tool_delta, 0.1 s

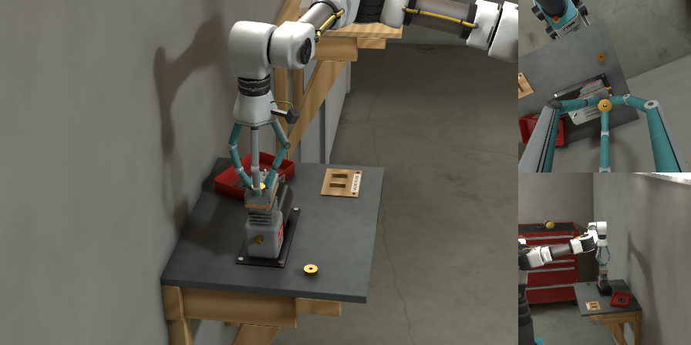R -33 855 1429, 0 100 0, -89 0 -45, 21, tips 0 -17 198, 15 8 199, -14 9 198. Base. Camera 1832, -2 50 87, 100 4 0

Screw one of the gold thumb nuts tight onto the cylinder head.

R501500500500500584485t500509497i488494496m511493496 B500500500
